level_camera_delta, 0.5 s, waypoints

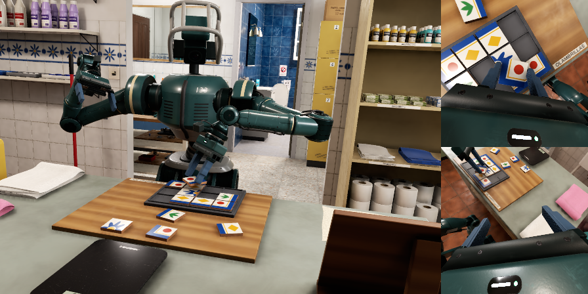R -413 163 1255, 39 62 -68, -69 -29 -66, 110. L -63 343 1051, -44 86 -24, -52 -3 85, 54. Base. Camera 413, 1 23 97, 100 -5 0

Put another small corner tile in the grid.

R500500500 L565505499502449501493
